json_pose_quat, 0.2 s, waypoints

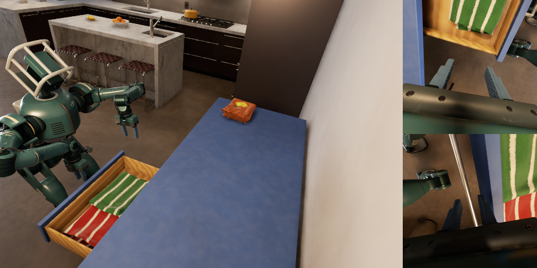R 302 -139 805, 11 0 -99, 99 -2 11, 31. L 443 110 970, 17 1 -99, -99 0 -17, 59. Base. Camera 1119 -767 1761, -25 78 -57, 93 36 10
{"right": {"position": [0.302, -0.139, 0.805], "rotation": [0.039, 0.712, 0.700, 0.040], "gripper": 0.031}, "left": {"position": [0.443, 0.110, 0.970], "rotation": [0.063, -0.705, 0.704, -0.055], "gripper": 0.059}, "base": [0.000, 0.000, 0.000]}

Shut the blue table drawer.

{"right": {"position": [0.302, -0.138, 0.778], "rotation": [0.044, 0.708, 0.703, 0.047], "gripper": 0.029}}
